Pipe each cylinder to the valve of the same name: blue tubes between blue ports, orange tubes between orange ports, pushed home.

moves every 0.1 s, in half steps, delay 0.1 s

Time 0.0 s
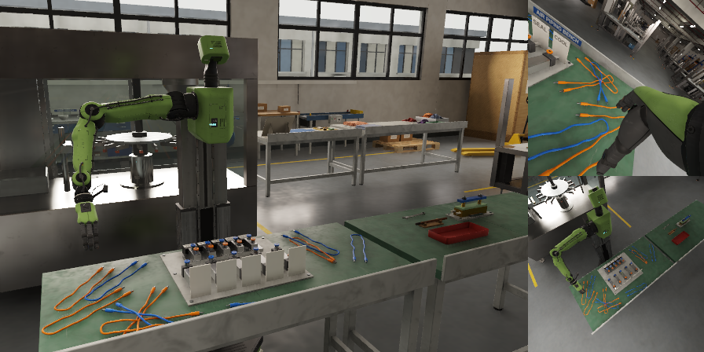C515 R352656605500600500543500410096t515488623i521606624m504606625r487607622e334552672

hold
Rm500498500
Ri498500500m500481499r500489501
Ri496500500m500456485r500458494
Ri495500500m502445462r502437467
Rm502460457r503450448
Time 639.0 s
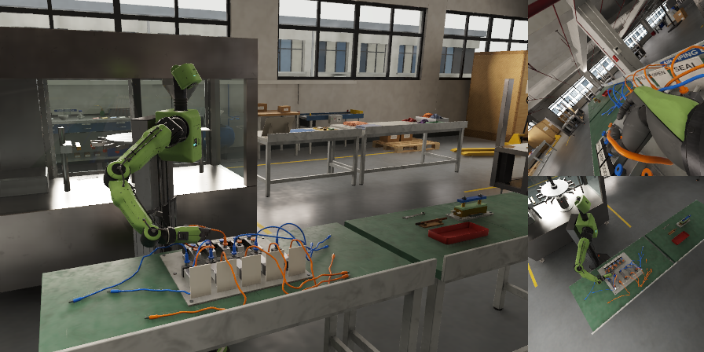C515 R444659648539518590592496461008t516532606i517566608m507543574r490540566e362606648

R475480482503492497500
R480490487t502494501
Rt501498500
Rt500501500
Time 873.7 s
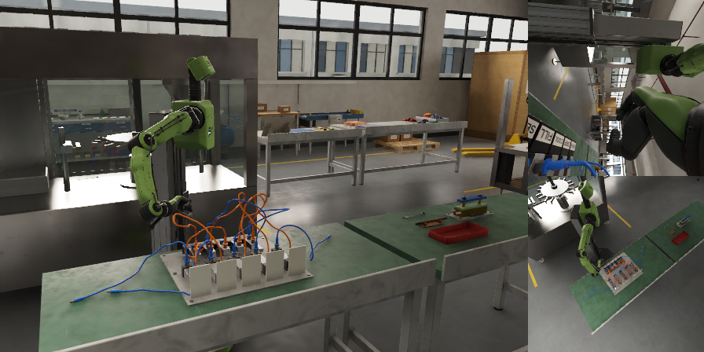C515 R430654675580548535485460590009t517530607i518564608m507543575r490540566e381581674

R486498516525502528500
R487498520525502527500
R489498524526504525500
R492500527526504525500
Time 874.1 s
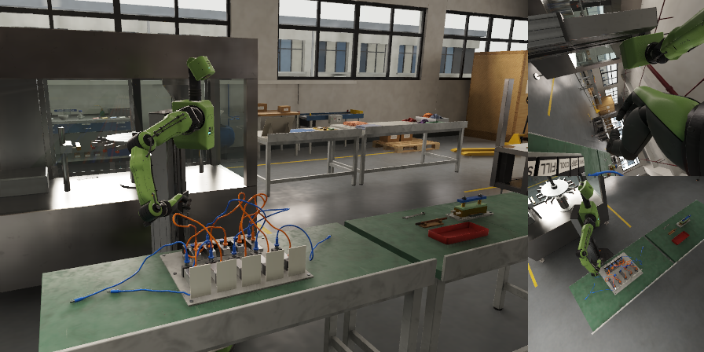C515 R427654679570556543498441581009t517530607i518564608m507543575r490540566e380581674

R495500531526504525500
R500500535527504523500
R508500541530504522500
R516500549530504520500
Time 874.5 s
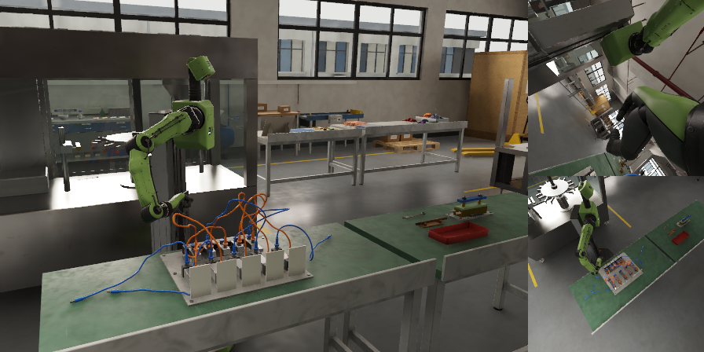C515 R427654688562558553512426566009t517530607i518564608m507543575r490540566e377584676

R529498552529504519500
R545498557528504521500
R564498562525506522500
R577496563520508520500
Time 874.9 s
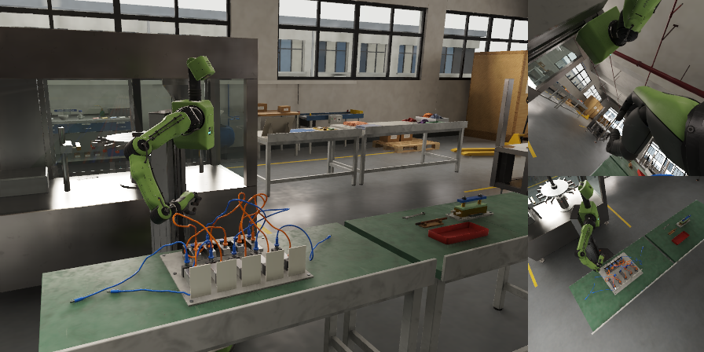C515 R436653700555555563527417549009t517530607i518564608m507543575r490540566e375588679

R583496559514512517500
R585500555511516516500
R580502551507522514500
R575504549507526514500
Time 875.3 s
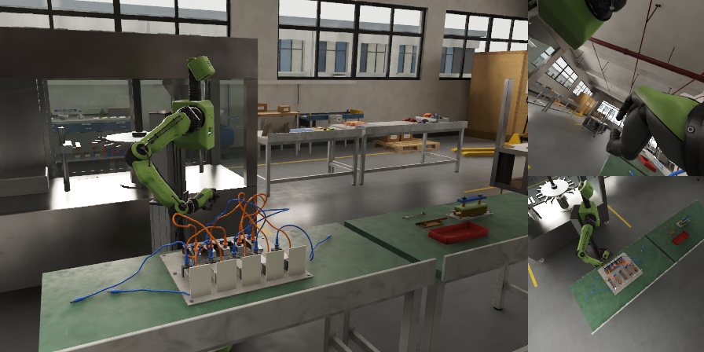C515 R455653713555556562542417537009t517530607i518564608m507543575r490540566e374594682

R568506544508528512500
R565506540509532510500
R561508534508534512500
R556506532508534512500
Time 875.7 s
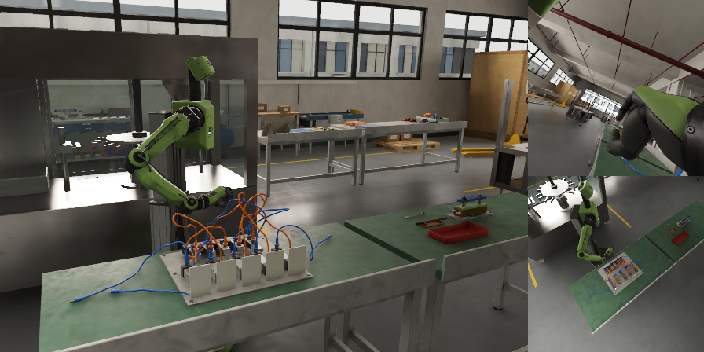C515 R468654720562557554554419522009t517530607i518564608m507543575r490540566e371601687

R551504527510534511500
R549502524512532512500
R543500521513532515500
R539498520513532515500
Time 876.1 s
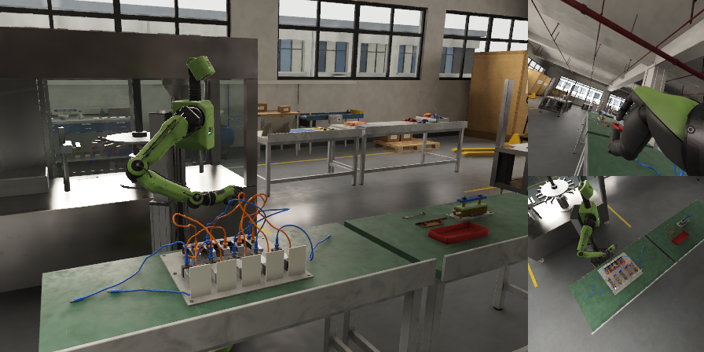C515 R480654726569559542566425497009t517530607i518564608m507543575r490540566e367615701

R533498515512528512500
R527498512511524509500
R518498508509518509500
R513498506506512505500
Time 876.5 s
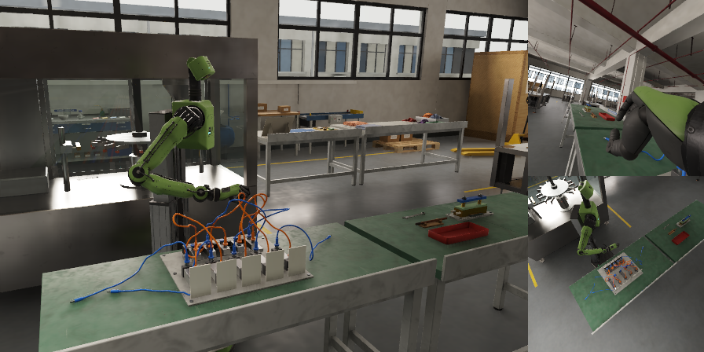C515 R486654728571561535570432479009t517530607i518564608m507543575r490540566e366623711

R505498502504506502500
R502500501
hold
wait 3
B506500504
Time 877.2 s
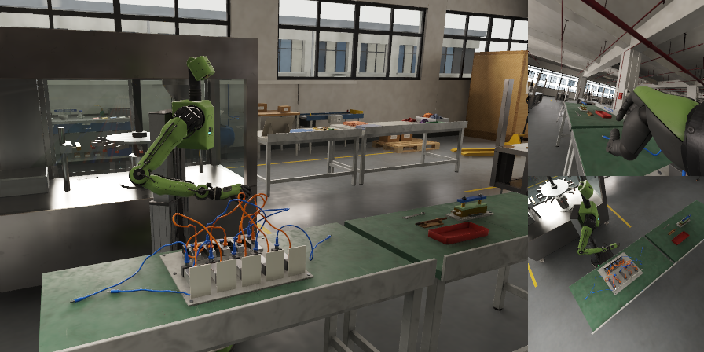C515 R487654729571561534570433475009t517530607i518564608m507543575r490540566e366624713

B516500510
B527500516
B537501521
R507502499 B547501527
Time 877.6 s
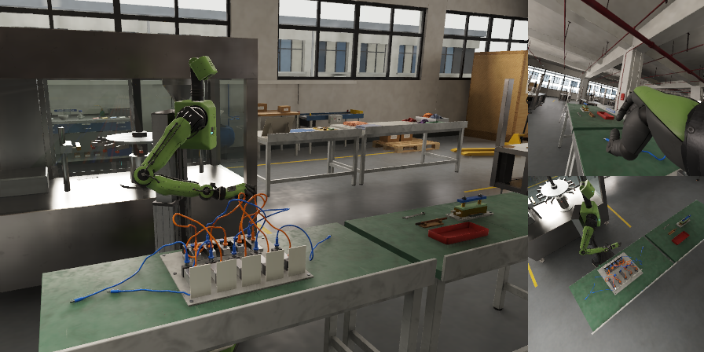C515 R497653730570561537570432478009t517530607i518564608m507543575r490540566e381624709

R504500500 B554501531
B559502535
B563502539
B565502539
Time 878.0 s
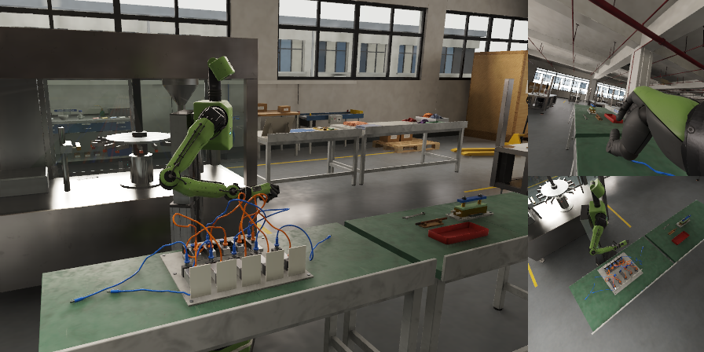C515 R524653735566561543572432485009t517530607i518564608m507543575r490540566e406624704

B565502540
B563502540
B559502537
B553502533
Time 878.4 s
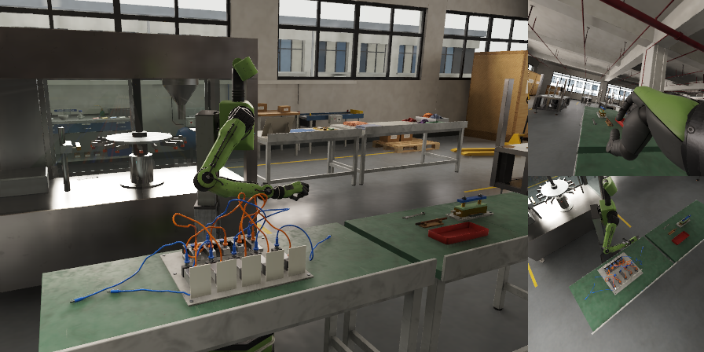C515 R559654745560561551574433494009t517530607i518564608m507543575r490540566e445624700

R497498501500500500500 B546501528
R496498500 B537501522
B526501517
B515500510
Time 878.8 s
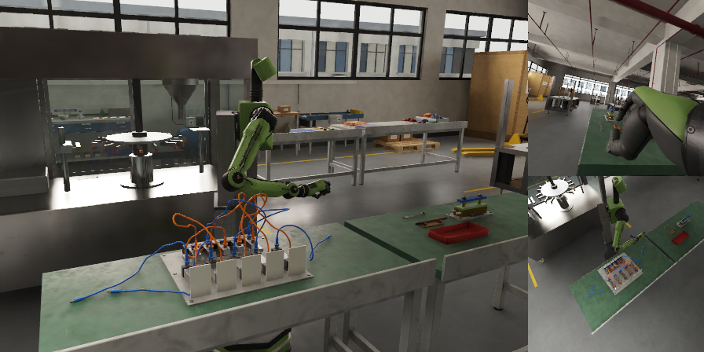C515 R586654756555562556574433501009t517530607i518564608m507543575r490540566e478624700

hold
R494498499
hold
hold
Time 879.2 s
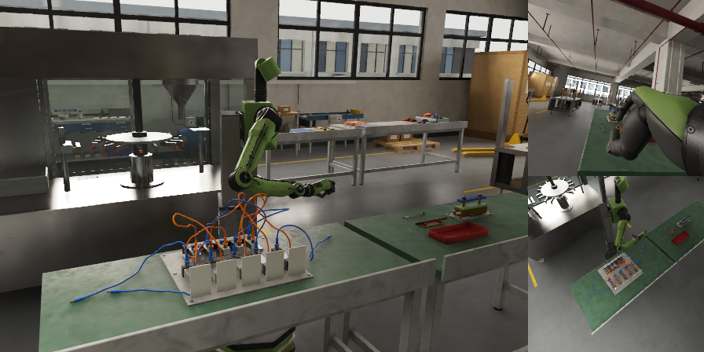C515 R587653757555561557574433501009t517530607i518564608m507543575r490540566e479624700

hold
hold
hold
hold
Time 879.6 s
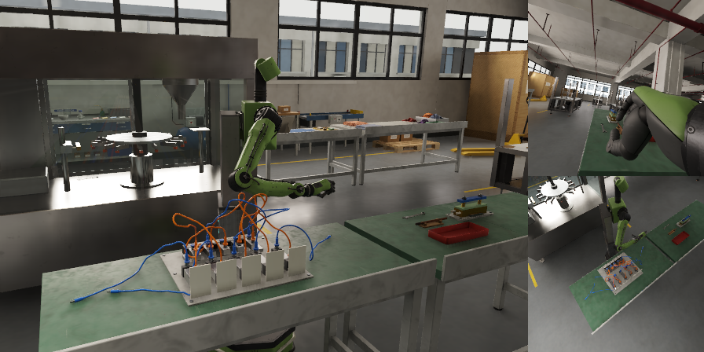C515 R588654757555562557574433502009t517530607i518564608m507543575r490540566e480624700

R496504500499502508500
R492508499494504517500
R486510496490506526500
R480512491488508532500
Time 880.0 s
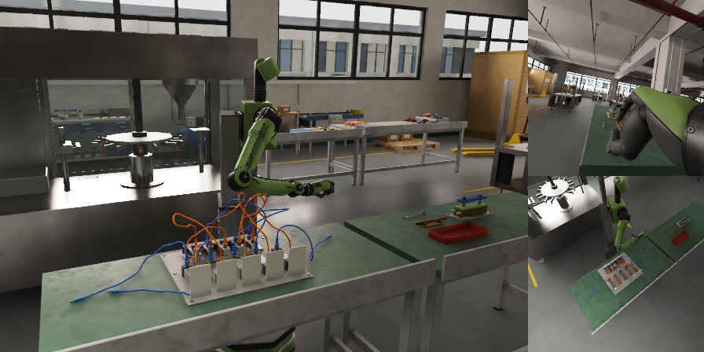C515 R587655757552566555578438502009t517530607i518564608m507543575r490540566e479623699

R479510484484506532500
R480508476478502530500
R483506470475500526500
R487504466472500523500
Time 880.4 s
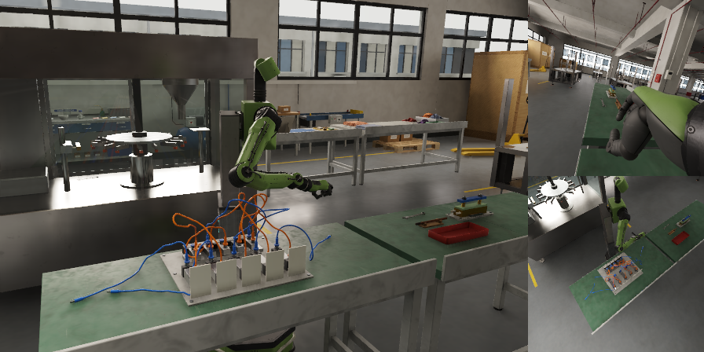C515 R581658752534584542592460506009t517530607i518564608m507543575r490540566e485612687

R489508456471502522500
R490514449472508523500
R491524448482518520500
R492536448490528517500
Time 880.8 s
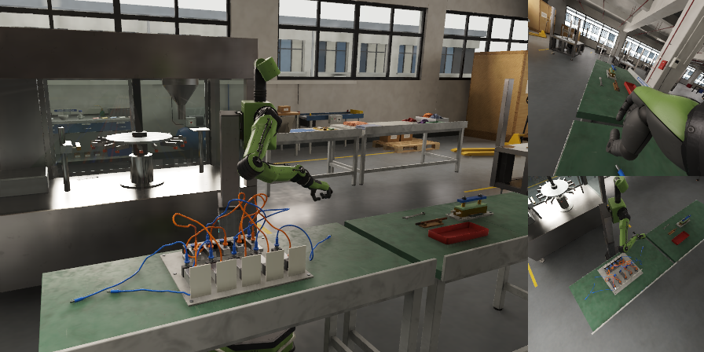C515 R578661742520595523597478507009t517530607i518564608m507543575r490540566e493602678

R493546451500532515500
R495550458506534511500
R498556464511534509500
R501560468513534506500
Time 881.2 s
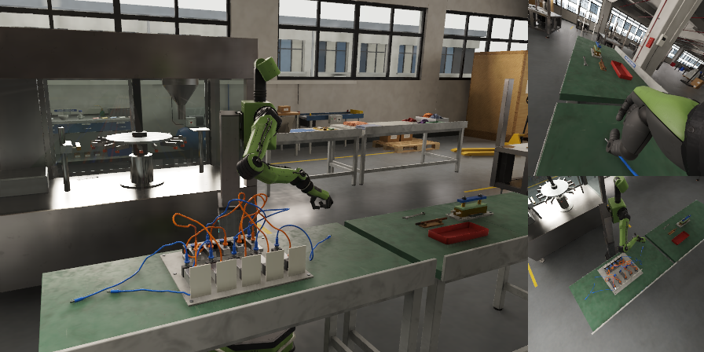C515 R576671731514597520598489483009t517530607i518564608m507543575r490540566e488607682

R506562468515534505500
R509562469515534505500
R514558469513530501500
R518554469511526500500
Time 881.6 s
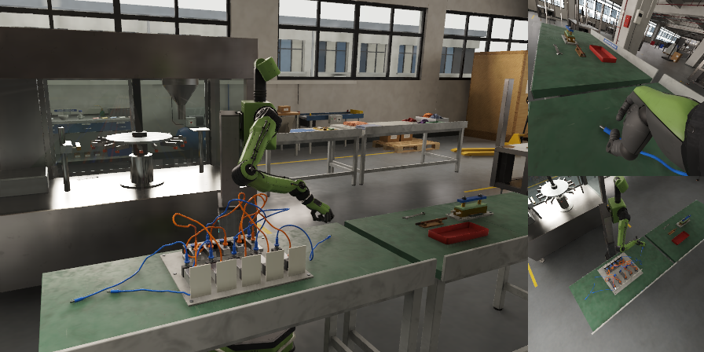C515 R578685724517595527591496458009t517530607i518564608m507543575r490540566e484617691

R517542472509520500500
R513528482504514500500
R509514491
R503504497500502500500
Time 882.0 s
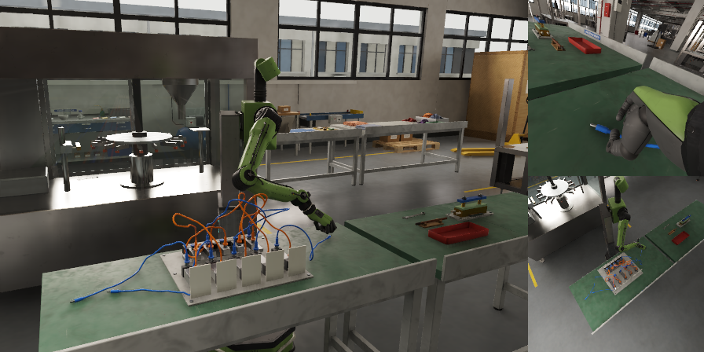C515 R580693719520593530585499447009t517530607i518564608m507543575r490540566e485621694

hold
hold
R509514510
R514528522498498499500
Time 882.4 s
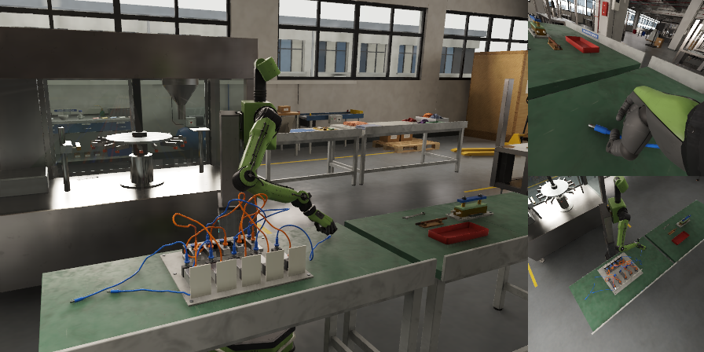C515 R581694720521593530584499446009t517530607i518564608m507543575r490540566e485623697

R514530522
R511526516
R505522509500500500500
R501518503
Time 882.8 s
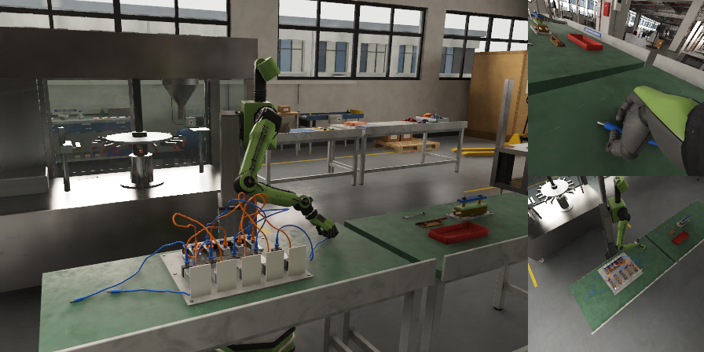C515 R584701723521593529584498446009t517530607i518564608m507543575r490540566e485630705

R502512501
R500510500
hold
hold
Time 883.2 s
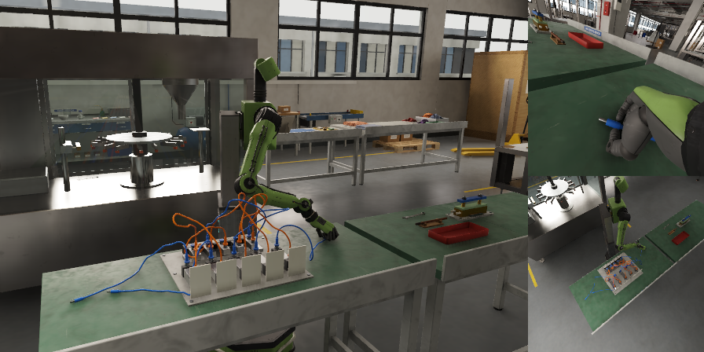C515 R584702723521593529584498446008t518530606i518564608m507543575r490540566e486631706

hold
Rt500504500i501495500
hold
Rt500504500i501495500
Ri500495500
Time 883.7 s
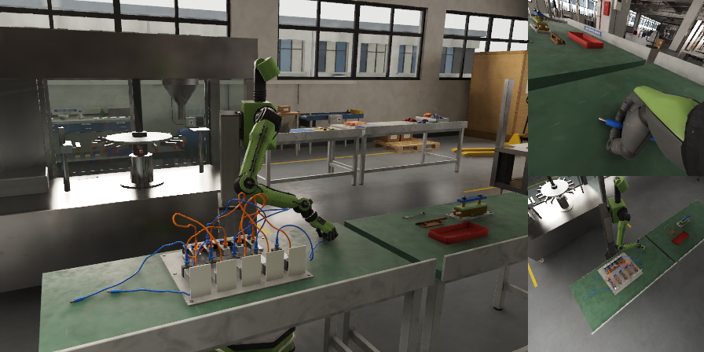C515 R584702723521593529584498446004t518533606i518560608m507543575r490540566e485631706

Rt499502500i500495500
Rt500498500i500499499
Rt501510494i502490493m500500498r500500498
Rt502521487i504481485m500500497r500500497
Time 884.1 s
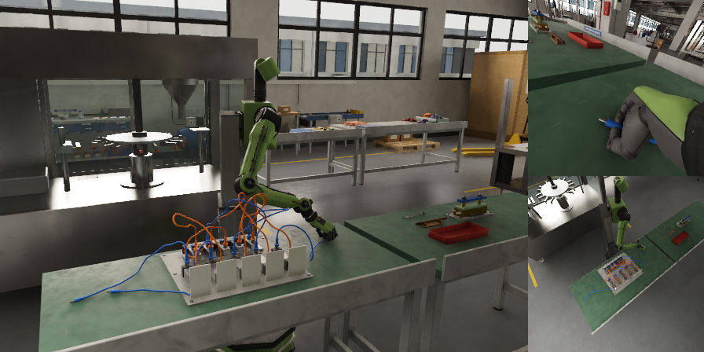C515 R584703723521593529584498446001t518533605i519556607m507543574r490540566e486631706

Rt504528481i506476480m500500497r500500497
Rt503523486i505479485m500500497r500500497
Rt502520488i504480487m500500497r500500497
Rt501516491i503484490m500500497r500500497
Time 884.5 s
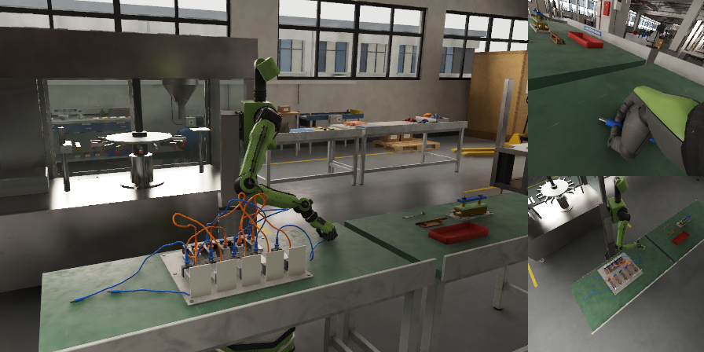C515 R584703723521593529584498446000t518536605i519556607m507544571r490540562e486631706

Rt501512493i503487492m500500497r500500497
Rt501515491i503484490m500500497r500501497
Rt502518488i504482487m500500497r500501497
Rt501515491i503485490m500500497r500501497
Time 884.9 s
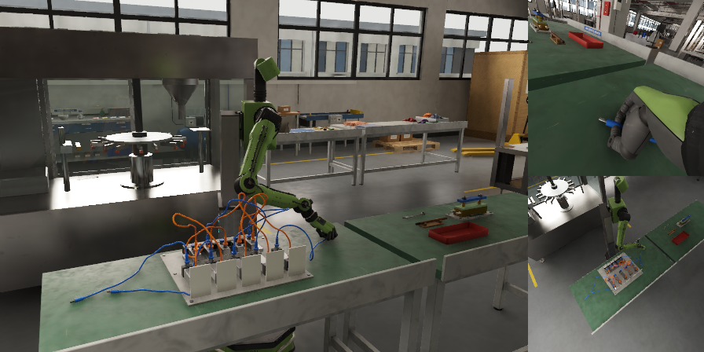C515 R584702723521593529584498446000t518535606i519556608m507544566r490541558e486631706

Rt501512493i503487492m500500497r500501498
R500488500m500501498r500501499
R500464500t501514492i503486491m500501498r500502499
R497448503497494497500t501513493i503487492
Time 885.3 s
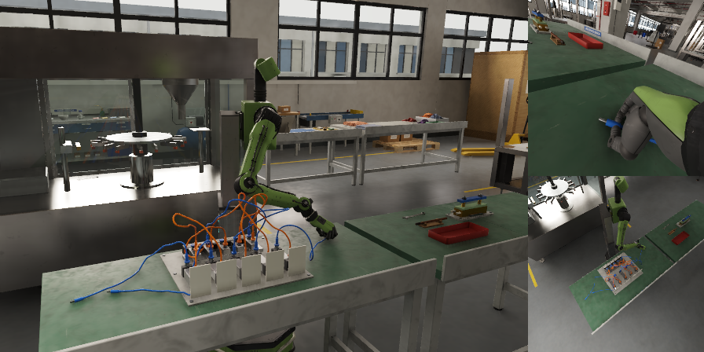C515 R584700723521593529584498446000t518535606i519556608m507544563r490542556e485631706

R489444510494480495500
R481446513490470493500
R480452515488466492500
R483456514487466494500
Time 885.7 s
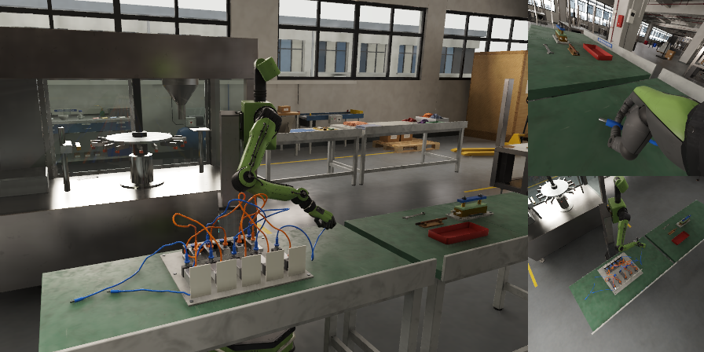C515 R581688725520594527592492461000t518535606i519556608m507545562r490544555e484623696

R485458513487466494500
R487460514487466494500
R489462515487466494500
R491464516489466495500
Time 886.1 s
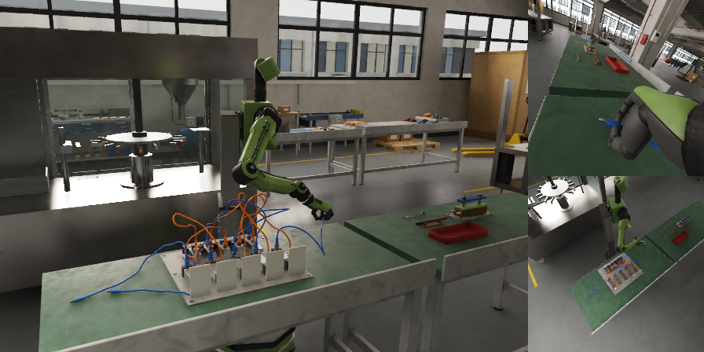C515 R578680728517596522598485487000t518535606i519556608m507545562r490544555e486612686

R493466516489464495500
R496466518487464494500
R498468519487466494500
R498470519489466495500
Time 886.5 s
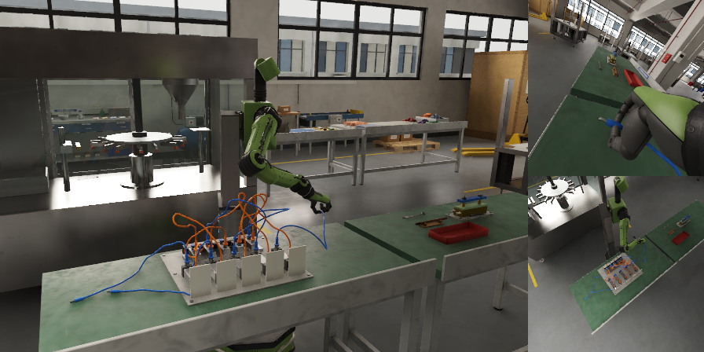C515 R577671732516597517596481519000t518535606i519556608m507545562r490544555e495598676

R499470522489466495500
R499470522490464493500
R500472524492464494500
R500474524492466494500
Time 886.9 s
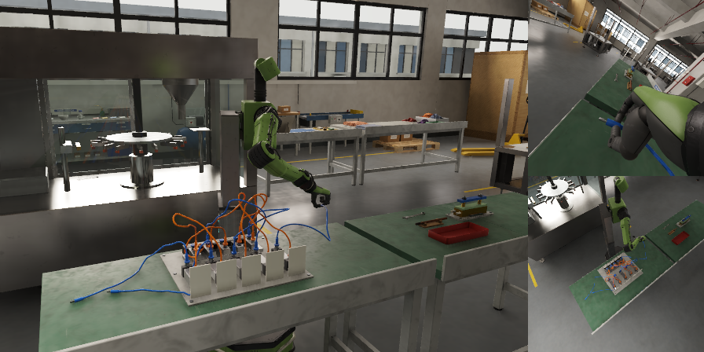C515 R577665737516598514587479545000t518535606i519556608m507545562r490544555e505587670

R502472525492466492500
R501470527493464490500
R501472527493464490500
R503474528493464490500
